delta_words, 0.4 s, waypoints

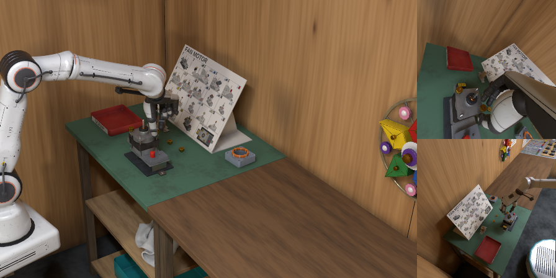R -168 1085 1985, 0 100 3, 15 -3 99, 30, tips 21 41 176, 34 92 178, 9 92 178, -14 58 89, -31 56 81. Camera 1217, 1 49 87, 100 -2 0

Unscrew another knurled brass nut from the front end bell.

R left 1 up 1 near 1 cw 19 tipright 1 open 1t500499501i500500500m500500500r500500505l501499504
